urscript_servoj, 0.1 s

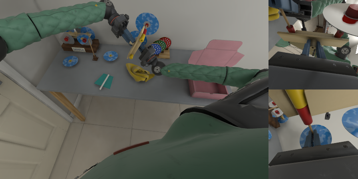R joints 8 64 -40 118 -93 -44 -123, 700 -355 254, 87 27 40, -35 -22 91, 4. L joints 85 3 -97 75 -31 86 -9, 631 -288 327, -84 -27 -47, -46 -11 88, 20. Torso joints 802. Base. Camera 126 -40 747, 48 -25 -84, -46 -89 0
servoj([0.1443, 1.1118, -0.6922, 2.0596, -1.6147, -0.7611, -2.1438]) # right
rq_move(245) # right
servoj([1.4896, 0.0536, -1.6870, 1.3085, -0.5381, 1.4951, -0.1639]) # left
rq_move(208) # left
set_torso([0.802])
set_base([0.000, 0.000, 0.0000])

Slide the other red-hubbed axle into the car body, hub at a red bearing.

servoj([0.1265, 1.1066, -0.6949, 2.0844, -1.6105, -0.7720, -2.1764]) # right
rq_move(254) # right
servoj([1.4901, 0.0546, -1.6863, 1.3099, -0.5383, 1.4940, -0.1646]) # left
rq_move(255) # left
